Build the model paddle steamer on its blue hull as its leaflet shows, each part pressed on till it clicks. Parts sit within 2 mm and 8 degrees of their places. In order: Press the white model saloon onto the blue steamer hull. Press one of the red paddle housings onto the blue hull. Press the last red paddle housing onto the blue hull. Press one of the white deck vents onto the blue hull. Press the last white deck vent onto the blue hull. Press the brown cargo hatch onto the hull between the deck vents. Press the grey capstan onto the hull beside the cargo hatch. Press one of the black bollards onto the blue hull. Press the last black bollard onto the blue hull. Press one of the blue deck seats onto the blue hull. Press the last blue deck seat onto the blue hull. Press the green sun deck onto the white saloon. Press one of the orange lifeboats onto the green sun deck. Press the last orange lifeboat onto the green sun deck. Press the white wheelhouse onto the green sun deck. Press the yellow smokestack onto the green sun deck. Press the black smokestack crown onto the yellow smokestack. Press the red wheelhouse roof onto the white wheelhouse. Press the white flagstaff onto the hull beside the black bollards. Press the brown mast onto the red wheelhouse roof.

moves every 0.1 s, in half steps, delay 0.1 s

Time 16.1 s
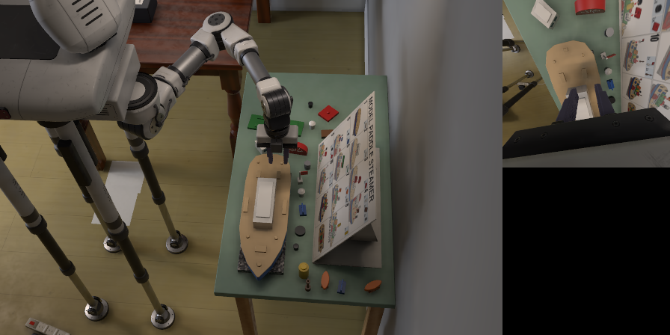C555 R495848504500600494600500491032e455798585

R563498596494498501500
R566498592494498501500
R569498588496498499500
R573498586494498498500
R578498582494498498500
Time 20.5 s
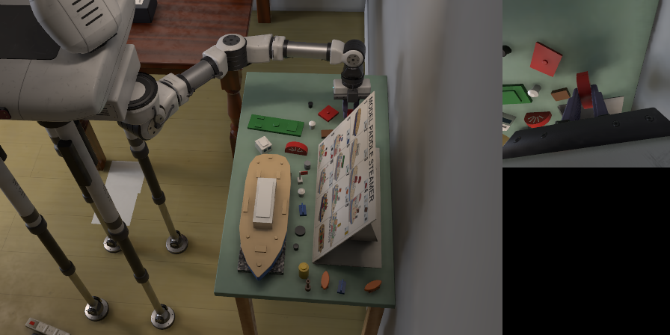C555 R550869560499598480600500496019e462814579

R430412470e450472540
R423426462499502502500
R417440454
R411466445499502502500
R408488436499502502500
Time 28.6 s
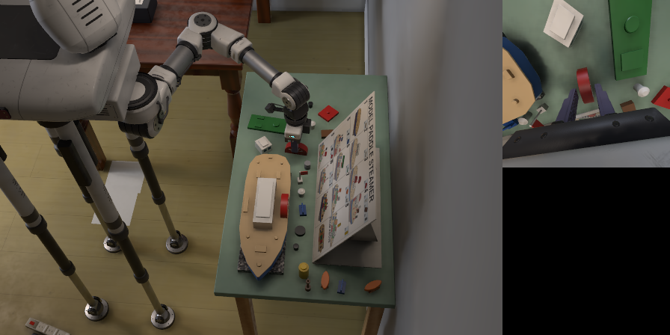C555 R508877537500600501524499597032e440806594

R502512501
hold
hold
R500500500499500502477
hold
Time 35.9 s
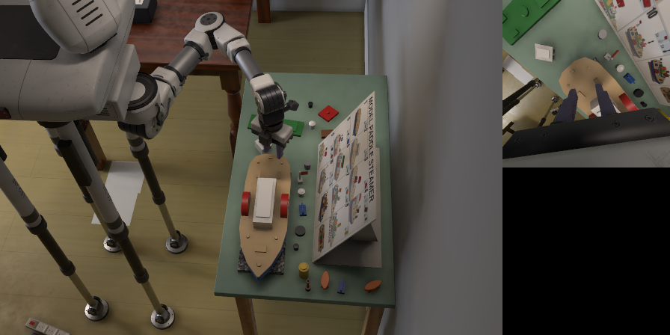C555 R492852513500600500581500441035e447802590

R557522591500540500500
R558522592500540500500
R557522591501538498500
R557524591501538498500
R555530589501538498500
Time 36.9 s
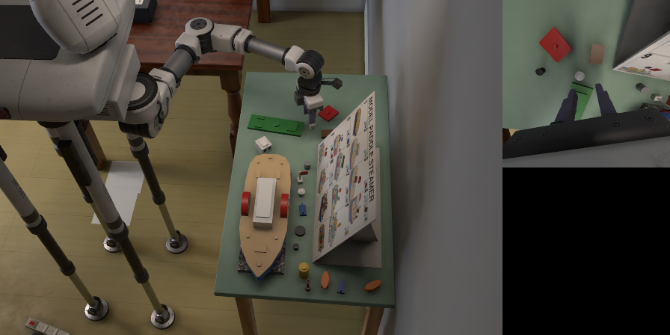C555 R520868558500600500529500404035e438811595

R505524506
R500512500
R500504500500500500500
hold
hold
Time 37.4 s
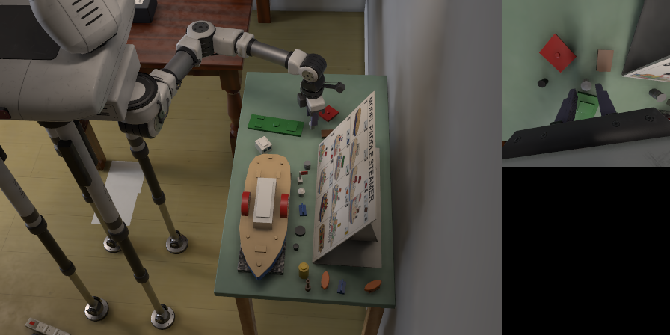C555 R521874561500600500524500403035e438813595

hold
R501508498
R503520500
R502532501
R500536500
R498530499
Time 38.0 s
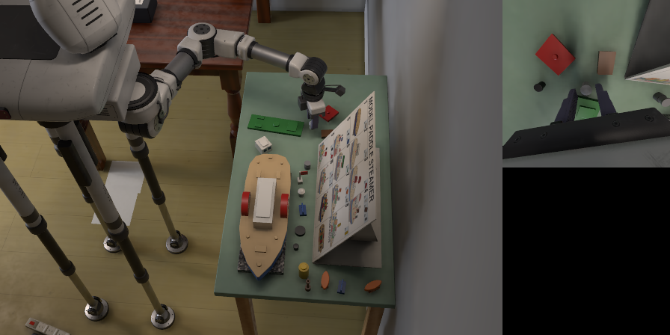C555 R522878561500600500524500403035e438815594

R500518500
hold
hold
R500500500500500500477
hold
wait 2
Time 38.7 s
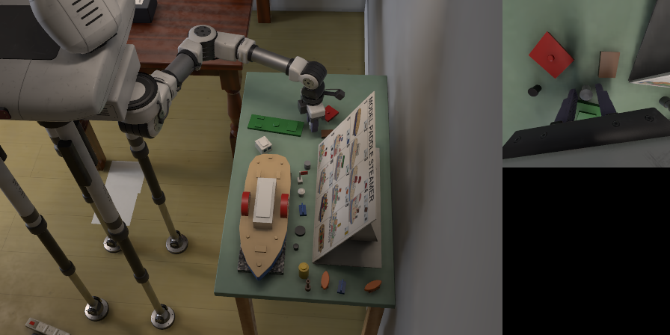C555 R522882561500600500524500403035e438817594

hold
hold
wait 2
R498488496e500500500
R496472492e499492502
R488454473e498482503
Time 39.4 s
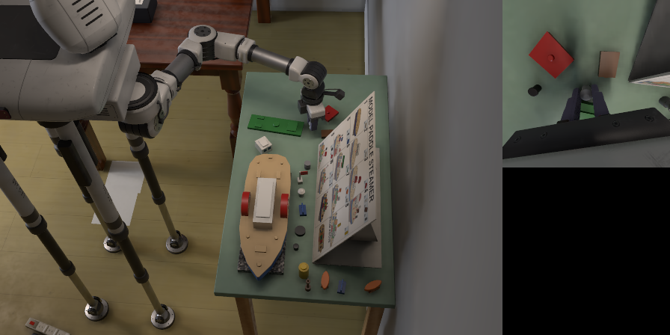C555 R521881560500600500524500403021e438817594

R478442456e500474503
R472434438e504470501
R467432427e510474497
R463442417
R458456410
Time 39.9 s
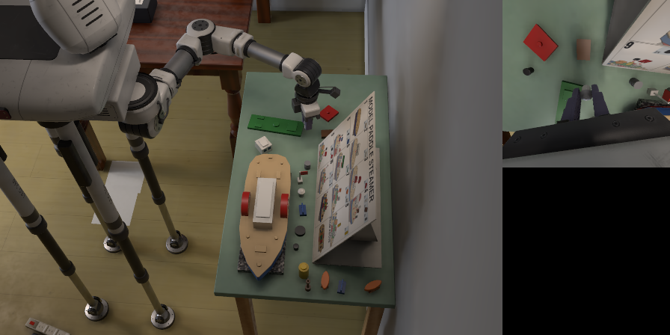C555 R516866548501600501524501403021e439811595

R454468405
R455474401
R455478401
R455478401
R454478402
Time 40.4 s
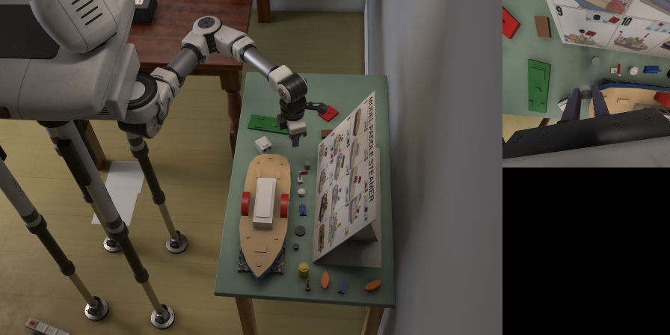C555 R505857524501600501524500403021e446806591

R454478402
R454478402
R453480399e564488448
R453486399e566492442
R453492399
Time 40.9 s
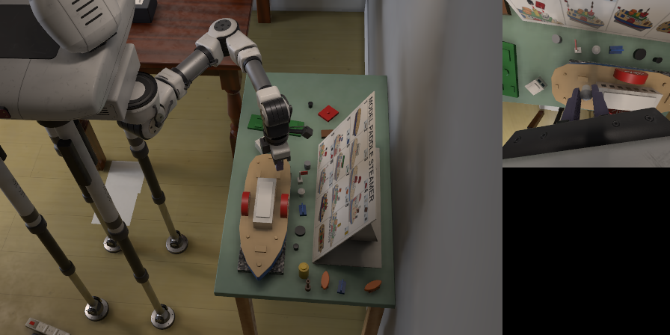C555 R493852498501600501524500403021e460802581

R453498399
R453500399
R453502399
R453506399
R454520402
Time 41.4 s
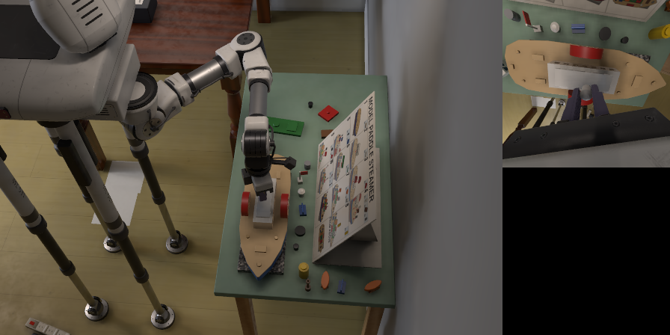C555 R481851472501600500524500403021e477799561

R458532410500500500500
R469542431
R480544457
R492538481
R496526495
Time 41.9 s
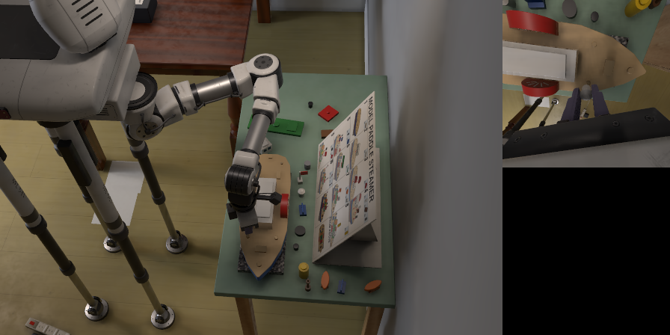C555 R472859452501600501524501403021e488800540

R500512500
hold
hold
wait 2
R503506502
R503512502
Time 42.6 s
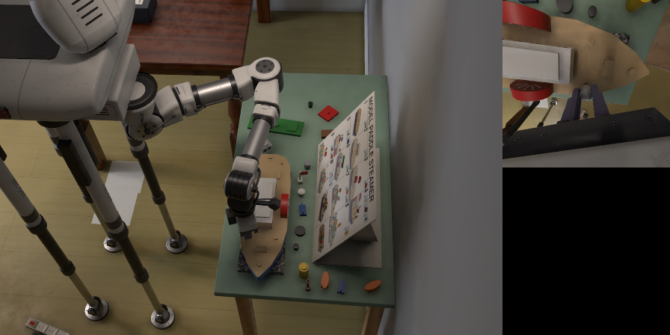C555 R471863451501600500524500403021e488802539

R503514502
R502514501e500516500
R500512500
R500510500
R500510500
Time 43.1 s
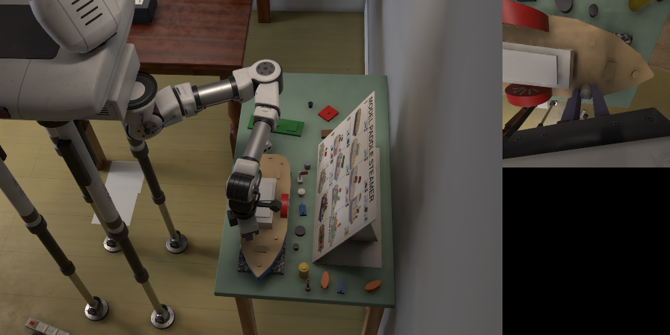C555 R472866452500600500524500403021e488804540

R502508501
R502506501
hold
hold
R502504501500500500515
R502500501500500500510
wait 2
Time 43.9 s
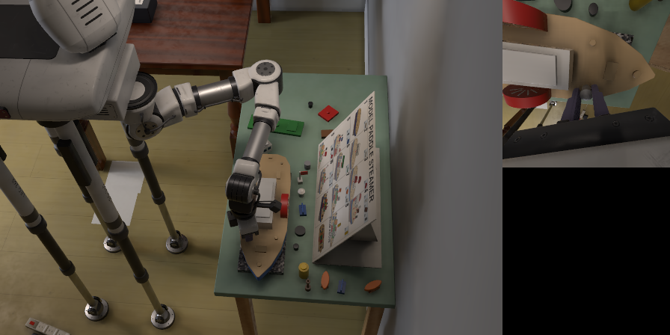C555 R472866451500600500524500403021e488805540

hold
hold
hold
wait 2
R498472499
R502444501
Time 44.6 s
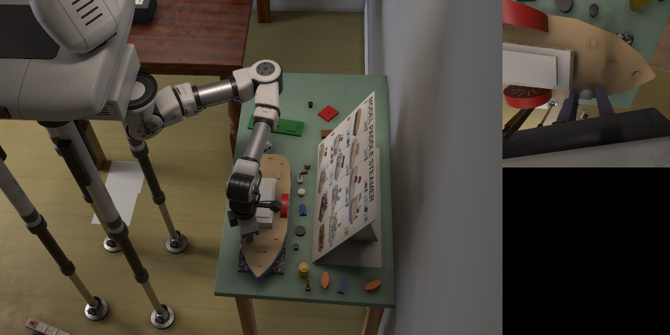C555 R472866452500600500524500403031e488805540

R515426516
R531428536500496500503
R552446557500494500500
R566470572502492501500
R575488580502490501500
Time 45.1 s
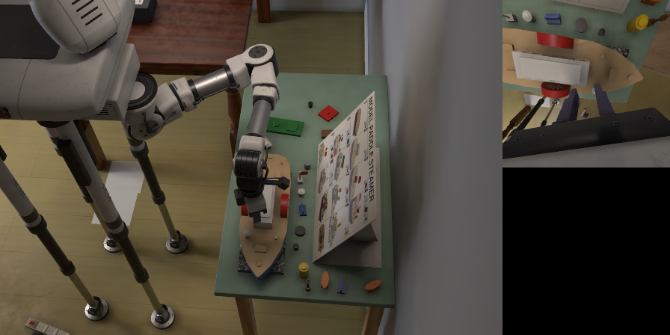C555 R479850460501600500527500404033e484797548

R574496581500490500500
R576500582500490500500
R574506581500490500500
R570526576501492498500
R564546571501492498500
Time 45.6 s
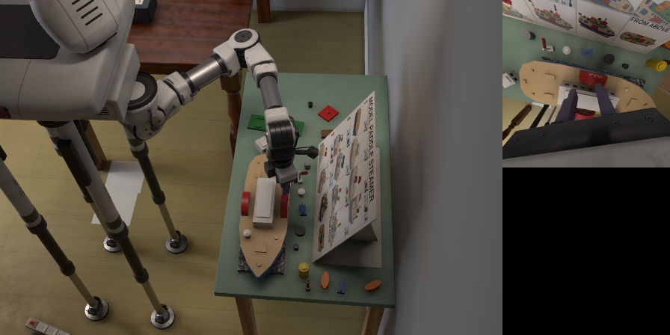C555 R499850481500600500535500406034e474798566

R556568562500492500500
R549578552500494500500
R530576533501496498500e488546513
R515564516
R504546505
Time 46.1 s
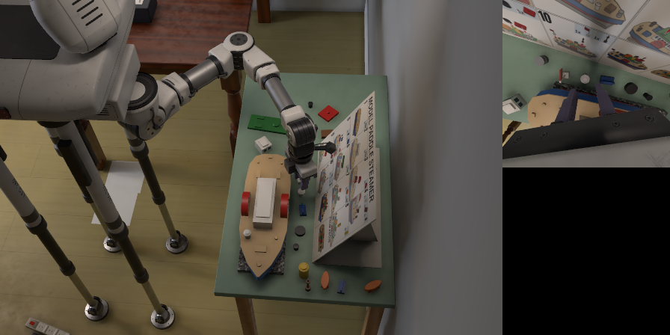C555 R510867494500600500540500408034e468808574

R502526501
R500512500
hold
hold
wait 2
R500506500
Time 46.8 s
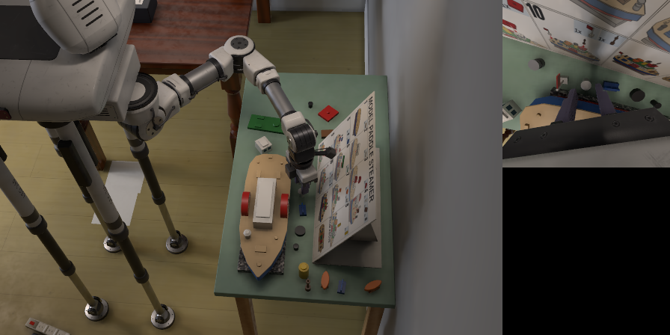C555 R511872495501600501540500408034e468811574

R500514500
R500526500
R500532500
R500534500
R499530502
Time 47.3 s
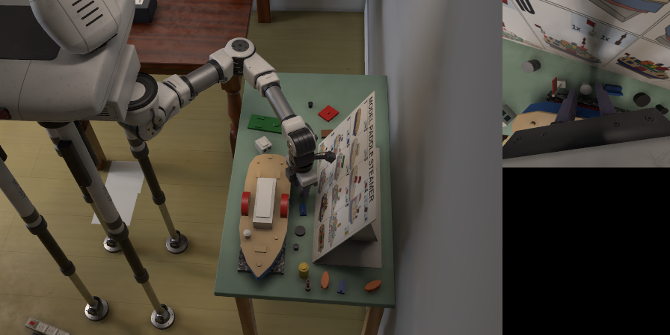C555 R511878495500600501540500408034e468813574

R500520500
R500512500
hold
hold
R500498500500498500477
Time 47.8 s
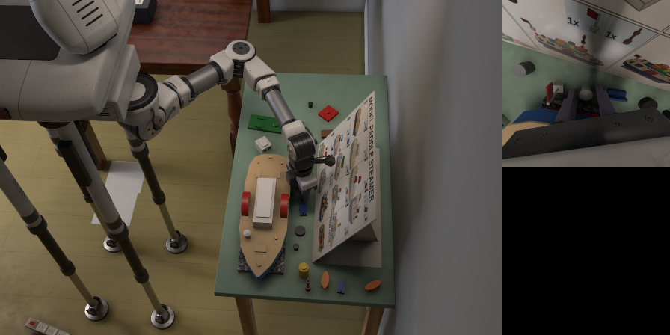C555 R511882495501600501540500408034e468816573

hold
R500500500
hold
hold
hold
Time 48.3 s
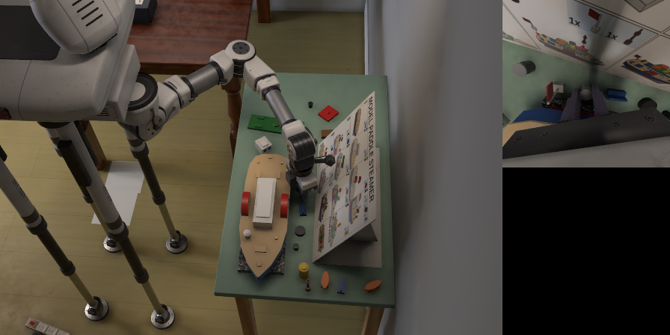C555 R511882495501600501541500409021e468816573

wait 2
R501472496
R504444485500496500500
R510424460500488500500
R515422434500478500500
R512424414500470500500
